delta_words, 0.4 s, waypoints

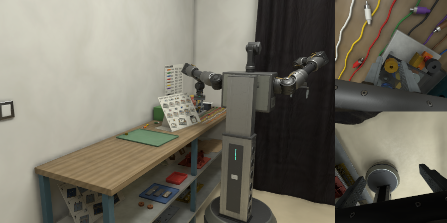R 1110 356 2318, 0 100 0, 84 0 -54, 110. L 311 516 2675, 0 100 0, -99 0 14, 35. Base. Camera 612, 0 20 98, 100 0 0

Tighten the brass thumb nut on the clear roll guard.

R right 0 L up 1 ccw 8 close 35 B500500500
